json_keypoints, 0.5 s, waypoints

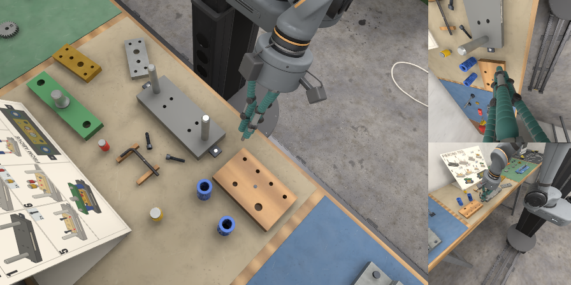R 280 -376 968, 9 -40 -91, -61 70 -37, 6. Base. Camera 408 -648 1564, -24 31 -92, 71 70 5
{"arm": {"points": [269.2, -328.2, 1077.8, 288.2, -385.4, 973.2, 272.1, -366.8, 963.5]}, "base": [0.0, 0.0, 0.000]}

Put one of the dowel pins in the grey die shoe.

{"arm": {"points": [114.7, -416.0, 1082.9, 120.3, -433.5, 963.9, 107.8, -417.9, 962.7]}}
